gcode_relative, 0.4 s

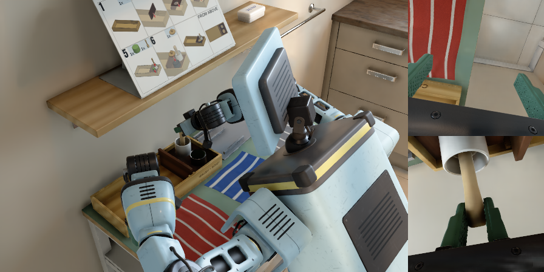R 633 19 156, 79 -1 -61, 1 100 0, 22. L 328 407 194, 0 0 -100, 0 100 0, 110. Base. Camera -299 819 1052, 57 -56 -61, -72 -69 -4

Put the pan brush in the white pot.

T1 G91 G1 X0.0 Y0.0 Z-10.2 A0.0 B0.0 C0.0 S13.2
